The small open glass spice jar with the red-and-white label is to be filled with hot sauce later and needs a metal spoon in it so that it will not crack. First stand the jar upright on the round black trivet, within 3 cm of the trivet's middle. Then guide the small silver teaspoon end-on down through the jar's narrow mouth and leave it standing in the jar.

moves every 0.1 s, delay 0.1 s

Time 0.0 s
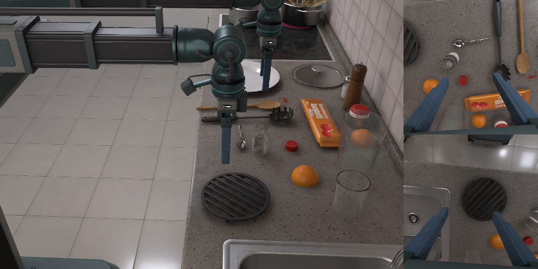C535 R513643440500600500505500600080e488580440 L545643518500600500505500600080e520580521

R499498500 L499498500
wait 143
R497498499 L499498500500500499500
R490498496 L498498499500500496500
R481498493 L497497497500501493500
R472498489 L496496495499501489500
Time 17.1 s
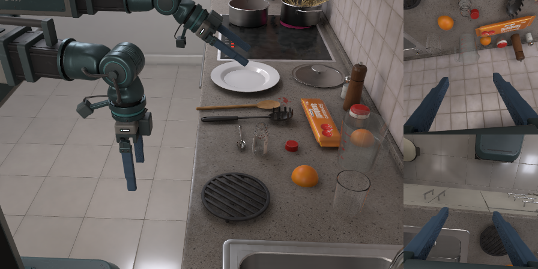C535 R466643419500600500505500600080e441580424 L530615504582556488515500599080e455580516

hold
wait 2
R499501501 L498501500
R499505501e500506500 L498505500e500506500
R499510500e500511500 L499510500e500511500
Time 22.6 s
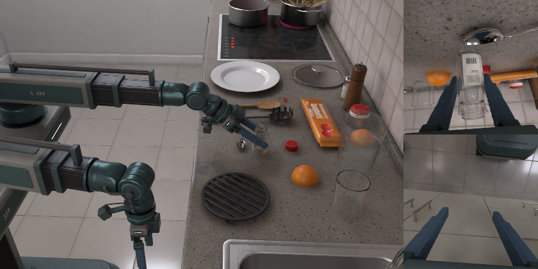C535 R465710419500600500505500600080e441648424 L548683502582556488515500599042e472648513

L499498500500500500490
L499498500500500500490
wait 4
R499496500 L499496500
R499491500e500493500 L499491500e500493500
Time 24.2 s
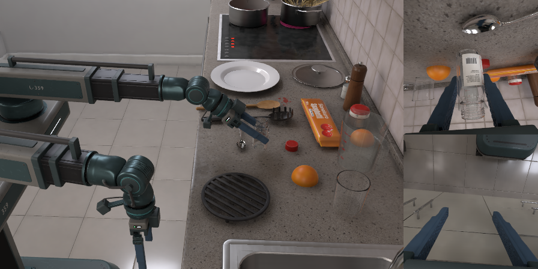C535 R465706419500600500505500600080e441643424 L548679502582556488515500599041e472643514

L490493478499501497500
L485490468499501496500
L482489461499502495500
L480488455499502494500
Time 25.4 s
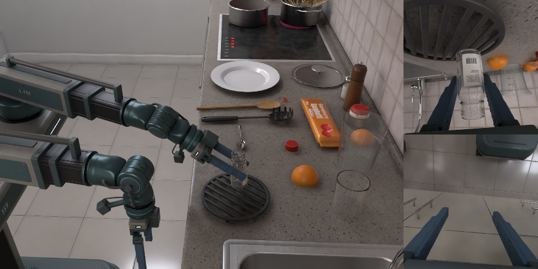C535 R465706419500600500505500600080e441643424 L527675456584551481522500598041e453643480

L498506496501501504500
L500504500
L500502501500500502500
hold
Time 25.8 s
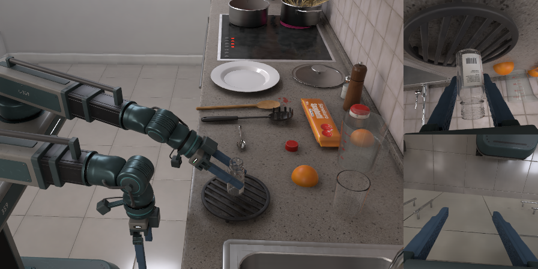C535 R465706419500600500505500600080e441643424 L526678453581555481523500597041e454643477

hold
hold
L499499501500500500539
hold
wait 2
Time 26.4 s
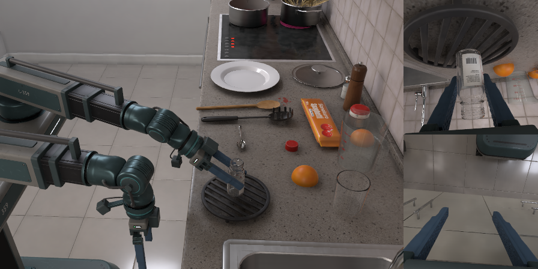C535 R465706419500600500505500600080e441643424 L526679453580556481523500597043e454643477

L499498500
hold
hold
hold
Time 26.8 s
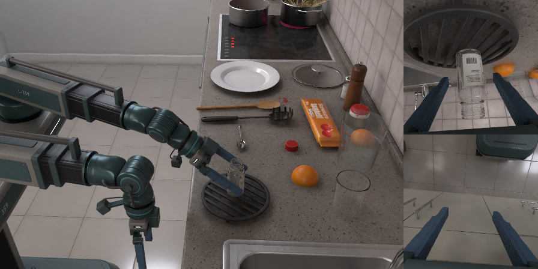C535 R465706419500600500505500600080e441643424 L526679453581556481522500597080e454643477

L489500504501496500500
L479501508501491501500
L471502512501488502500
L469503516500485502500
L472503521500483502500
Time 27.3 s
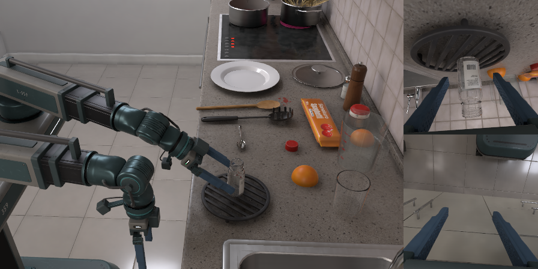C535 R465706419500600500505500600080e441643424 L519679456581558491512499599080e447643475

L476502526500481502500
L483502529500481502500
L489501531500481501500
L496501532500481501500
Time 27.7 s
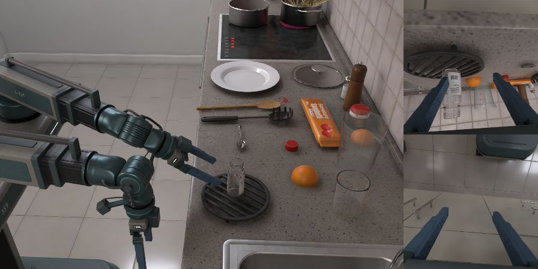C535 R465706419500600500505500600080e441643424 L509681466579560512485500599080e439643473

L500500533500480501500
L504500534500480500500
L507499534500481500500
L510499533500481500500
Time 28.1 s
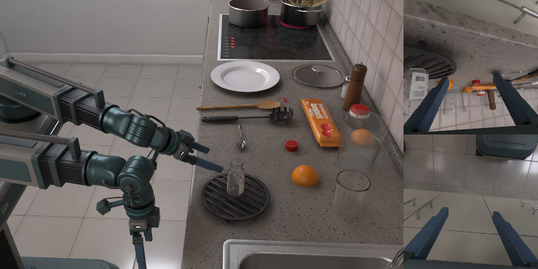C535 R465706419500600500505500600080e441643424 L509682480572561534458500591080e444643473

L512499532500481500500
L514499532500481500500
L515499531500481500500
L515499529500480500500
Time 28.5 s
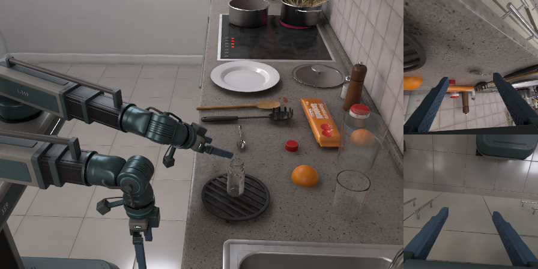C535 R465706419500600500505500600080e441643424 L514682494559561552434500575080e456643474

L515499527500481501493
L515500524500481501500
L514500522500481500485
L513500517499481500500
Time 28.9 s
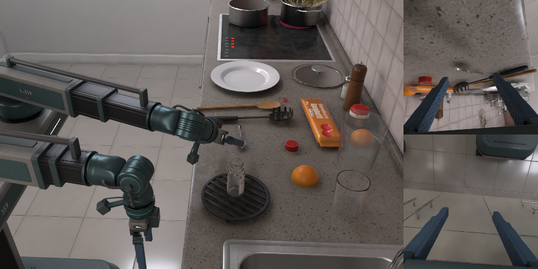C535 R465706419500600500505500600080e441643424 L521682506542562566415500553074e473643475

L512500513499481500493
L511500508499481500500
L510500504499481500500
L508500499499484500500
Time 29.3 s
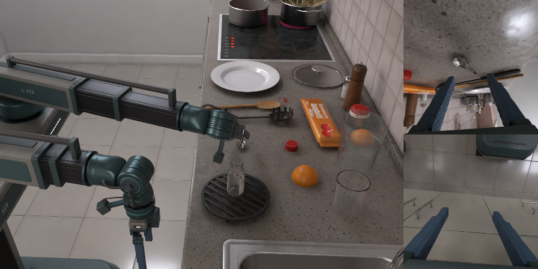C535 R465706419500600500505500600080e441643424 L527683511521563574404500527058e491643475

L506500496499487500500
L503499495500490500500
L502499496500493500500
hold
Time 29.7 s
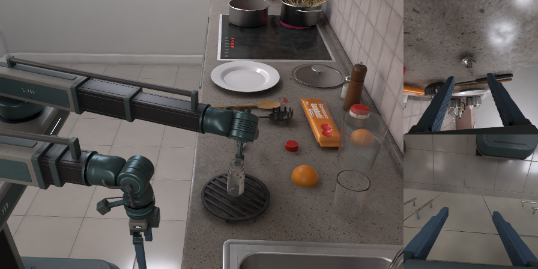C535 R465706419500600500505500600080e441643424 L530684510506564577400500507058e503643472

L500499500500499500500
hold
hold
L499501502498500500500
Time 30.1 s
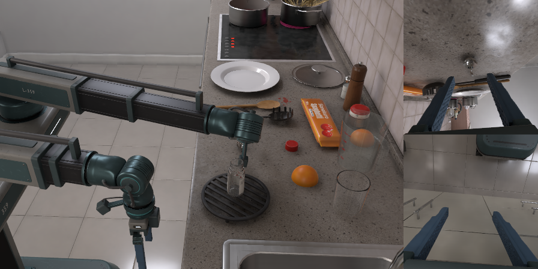C535 R465706419500600500505500600080e441643424 L530684509503564577400500504058e505643472

L498504503497500500500
L498506503495500500500
L499508502494500500500
L499509502493500501500
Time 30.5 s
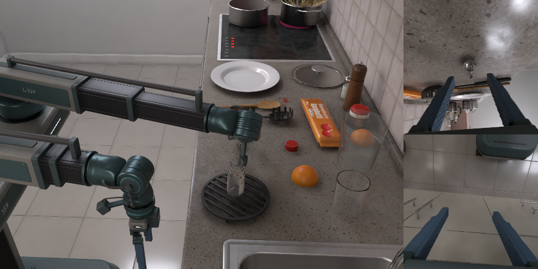C535 R465706419500600500505500600080e441643424 L530686510503567574400500504058e505643474

L499509501493500501500
L499508501494500500500
L499506501495500500500
L499504501496500500500
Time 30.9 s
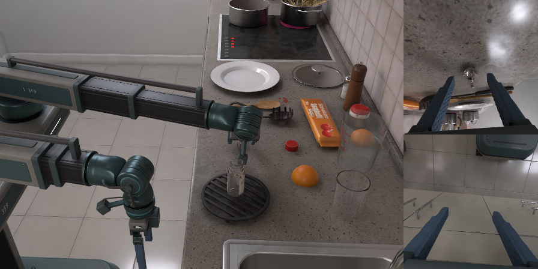C535 R465706419500600500505500600080e441643424 L530690511502574567400500504058e505643478

L499502500
hold
hold
L500499500500501500460
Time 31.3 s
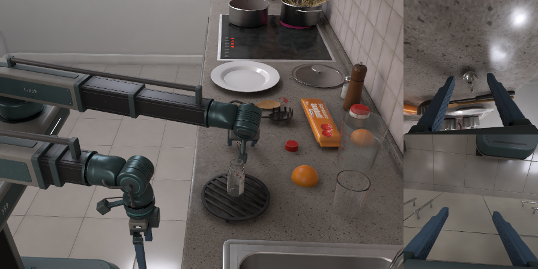C535 R465706419500600500505500600080e441643424 L530691511502577564400500504058e505643479

L500499500500500500460
L499499501500500500460
hold
hold
